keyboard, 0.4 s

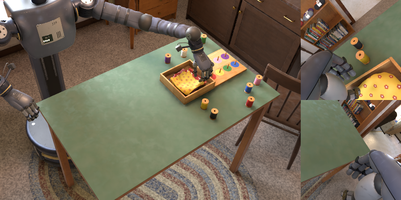R -461 1138 901, 8 100 -3, 94 -9 -32, 29, tips 15 25 124, 21 69 125, 4 69 125, -13 70 121, -27 72 110. L 294 1188 1200, -2 100 2, -59 -2 81, 24, tips 15 -27 124, 21 -66 125, 4 -66 125, -12 -67 122, -28 -69 109. Base. Camera 1310, 3 75 66, 100 -4 0

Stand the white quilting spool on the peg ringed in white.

R> x1 L> a5 r5 w1 e1 z12 thumb 0 9 0 index 0 -9 0 middle 0 -9 0 ring 0 -7 0 little 0 -8 0
